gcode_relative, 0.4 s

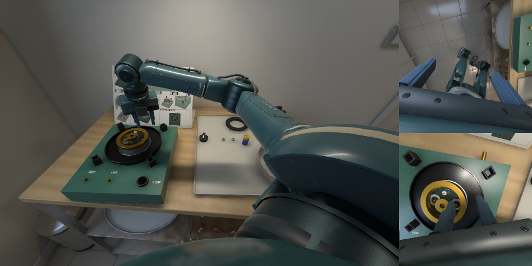R 567 -200 1007, 21 -6 -98, -34 -94 -1, 41. L 309 251 1210, 0 0 -100, 34 -94 0, 110. Base. Head -41 40. Camera 93 -56 1336, 58 -50 -64, -65 -76 0

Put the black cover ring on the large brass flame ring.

T1 G91 G1 X-30.8 Y-110.2 Z-24.1 A1.4 B3.0 C0.0 S37.9
